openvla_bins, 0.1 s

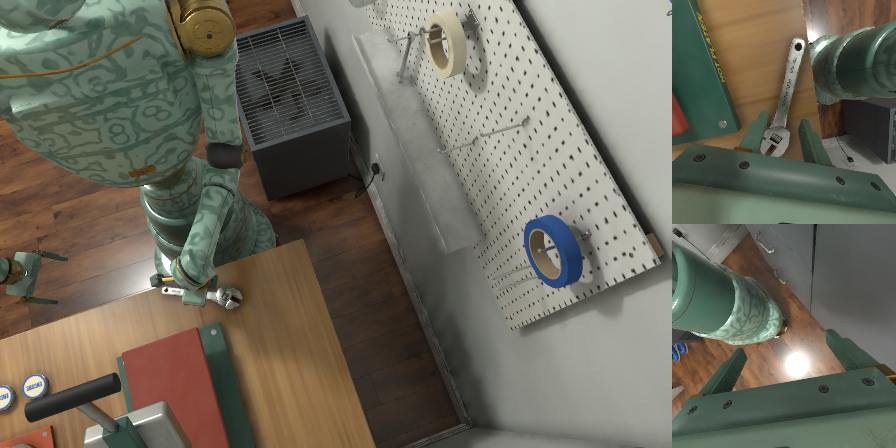R -778 157 1515, 47 24 85, -13 97 -21, 110. L -328 160 1329, -14 32 94, 10 -94 33, 43. Camera 2252, 0 -33 -95

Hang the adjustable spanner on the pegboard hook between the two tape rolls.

128 128 128 128 128 128 255 124 129 131 129 126 131 99
